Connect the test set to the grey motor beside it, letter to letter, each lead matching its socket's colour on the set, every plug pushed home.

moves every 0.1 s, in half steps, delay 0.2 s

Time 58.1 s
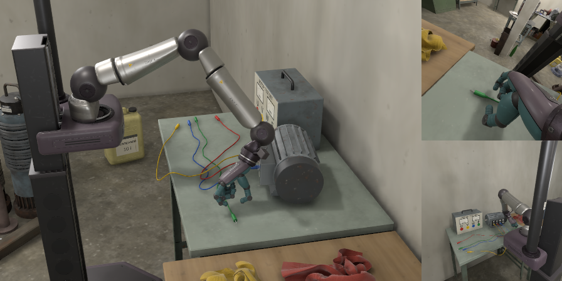C528 R515744608510596472402504481023t516521607i517574608m506543574r490540566l478539559e484636670

hold
R497504492500498500500t501505500i501495500
R493512484500496500500
R489522472500494500500i500495500
R488530465500494500500t500502500i500495500
R491532467500494500500i500495500e508520475
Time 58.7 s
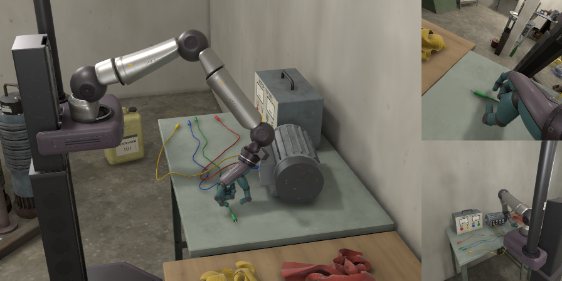C528 R515745607510596472402504479017t517525607i517569608m506543574r490540566l478539559e485637669

R494530476t500502500i501495500
R497522486t500503500i500495500m500501501
R498514493t500504500i500495500
R497508497t500504500i500495500
R498506499i501494500
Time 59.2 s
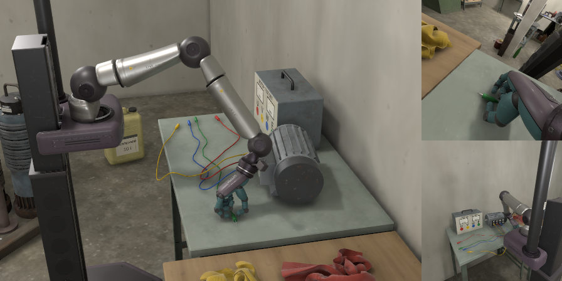C528 R514751602510596473403504476010t517528607i518563608m506543574r490540566l478539559e486641666

Rt501503500i501494500
Rt501503500i501494500
R500504500t500501500i500495500
Rt501509495i502491494m500500498r500500499l501500499
Rt502519488i504483487m500500497r500500497l501500497
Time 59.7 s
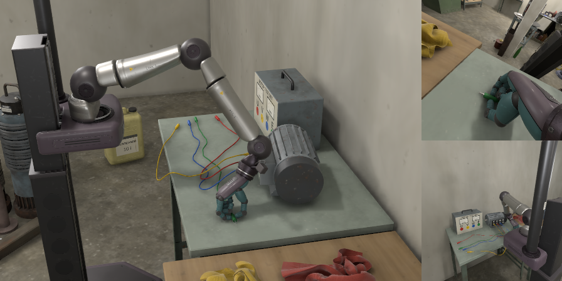C528 R514752601510596473403504476003t518532607i519555609m506544574r490540566l478539559e486641665

Rt503526482i505478481m500500497
Rm500500497r500500497l501500497
Rt503525484i505476482m500500497r500500497l501501497
Rm500500497
Rt504525483m500500497r500500497l500500498
